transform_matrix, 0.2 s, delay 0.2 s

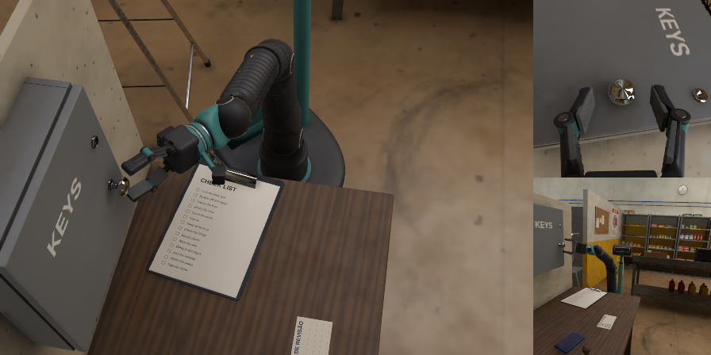R 372 -521 1261, 18 -97 17, -1 17 99, 64. Camera 1008 -623 2210, -45 27 -85, 56 82 -4
matrix: 0.984 -0.008 0.178 0.372 0.176 0.170 -0.970 -0.521 -0.023 0.985 0.169 1.261; gripper: 0.064

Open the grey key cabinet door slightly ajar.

matrix: 0.984 -0.005 0.178 0.375 0.177 0.174 -0.969 -0.541 -0.026 0.985 0.172 1.265; gripper: 0.017
